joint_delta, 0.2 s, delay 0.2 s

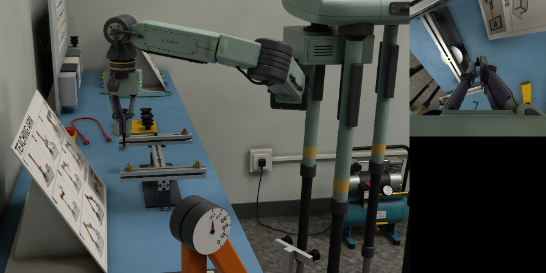R joints -70 114 81 90 66 97 -94, 712 181 1003, 1 0 -100, 94 -35 1, 8. Torso joints 619. Base. Camera 740 1611 1452, -15 -94 -32, -99 16 1

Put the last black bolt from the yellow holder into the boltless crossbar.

R414508491503492507184492 B500500500
